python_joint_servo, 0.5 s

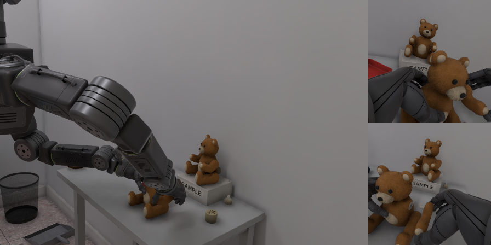R joints 98 74 -142 107 -21 1 144, 454 -288 78, -3 53 -85, 100 5 0, 62, tips 13 3 105, 18 80 105, 4 75 105, -10 71 102, -23 73 92. L joints 15 -1 -51 86 -3 -30 86, 467 -191 65, 8 -87 -49, -100 -9 -1, 55, tips 13 -5 104, 18 -72 105, 4 -73 105, -11 -72 102, -23 -70 92. Torso joints 752. Base. Camera -42 -1082 562, 55 80 -25, 83 -55 6
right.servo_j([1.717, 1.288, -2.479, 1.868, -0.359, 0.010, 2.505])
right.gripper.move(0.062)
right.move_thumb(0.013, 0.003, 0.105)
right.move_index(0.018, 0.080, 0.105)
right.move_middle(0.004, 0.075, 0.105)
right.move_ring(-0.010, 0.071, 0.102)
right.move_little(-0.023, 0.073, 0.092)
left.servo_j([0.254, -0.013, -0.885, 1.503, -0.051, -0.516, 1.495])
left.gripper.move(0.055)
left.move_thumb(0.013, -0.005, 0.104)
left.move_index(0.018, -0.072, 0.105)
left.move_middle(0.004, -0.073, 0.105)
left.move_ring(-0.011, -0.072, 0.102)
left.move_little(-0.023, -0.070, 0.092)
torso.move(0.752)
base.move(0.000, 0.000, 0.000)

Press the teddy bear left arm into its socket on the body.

right.servo_j([1.717, 1.287, -2.478, 1.866, -0.358, 0.011, 2.505])
right.gripper.move(0.046)
right.move_thumb(0.015, 0.029, 0.102)
right.move_index(0.016, 0.063, 0.105)
right.move_middle(0.005, 0.068, 0.104)
left.servo_j([0.253, -0.017, -0.885, 1.497, -0.053, -0.515, 1.494])
left.gripper.move(0.037)
left.move_thumb(0.016, -0.052, 0.090)
left.move_index(0.017, -0.049, 0.102)
left.move_middle(0.004, -0.060, 0.103)
left.move_ring(-0.011, -0.067, 0.102)
left.move_little(-0.023, -0.071, 0.092)
